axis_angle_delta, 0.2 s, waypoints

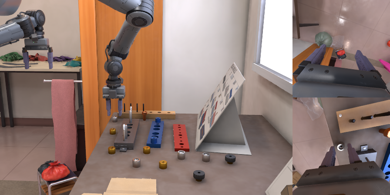R 399 -412 42, 1 0 -100, -11 -99 0, 40. L 457 -76 249, 0 0 -100, 0 100 0, 94. Base. Camera -973 -479 466, 97 -5 -25, -5 -100 0

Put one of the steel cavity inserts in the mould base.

right position: 0.0 0.0 -1.7; rotation: -0.04 0.55 -0.83 0.6
left position: 0.0 0.0 0.0
base: 0.0 0.0 0.0
